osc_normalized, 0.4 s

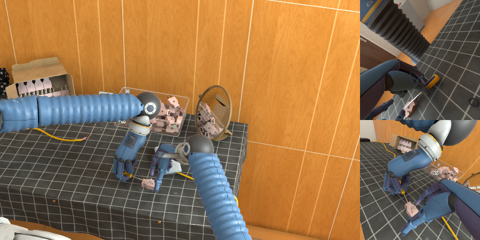R 708 -288 658, -20 41 -89, 90 44 -1, 44, tips 15 -13 142, 15 58 142, 7 34 80, -8 31 70. L 721 -196 638, 1 1 -100, 96 -27 1, 11, tips 14 -28 145, 24 -55 143, 6 -52 142, -9 -36 58. Camera -521 -616 1936, 76 15 -64, 22 -97 3

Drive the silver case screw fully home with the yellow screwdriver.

[0.020, 0.019, 0.003, -0.181, -0.102, 0.095, 0.50, 0.000, 0.083, -0.002, 0.000, 0.000, 0.000, 0.000, 0.000, 0.000, 0.000, 0.000, 0.000, 0.039, 0.192, 0.007, 0.000, 0.000, 0.000, 1.00, 0.000, 0.000, 0.000, 0.000, 0.000, 0.000, 0.000, 0.000, 0.000, 0.000, 0.000, 0.000]
